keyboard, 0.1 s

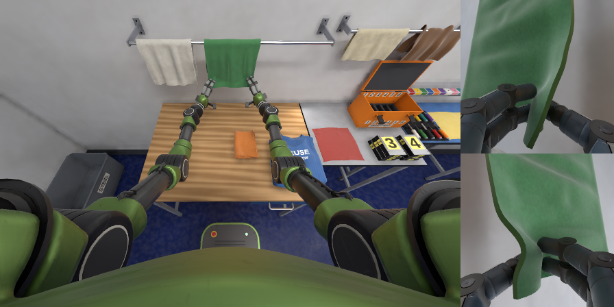R 104 532 768, -47 -54 70, 0 -79 -62, 0, tips 0 -7 141, 12 9 143, -12 10 144. L -100 546 769, 47 -54 70, 0 79 62, 0, tips 0 4 140, 12 -9 144, -12 -7 144. Base. Head 0 60. Camera 1681, 0 87 50, 100 0 0

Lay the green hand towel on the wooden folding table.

R> a1 r3 s5 L> d1 r3 s5 k1
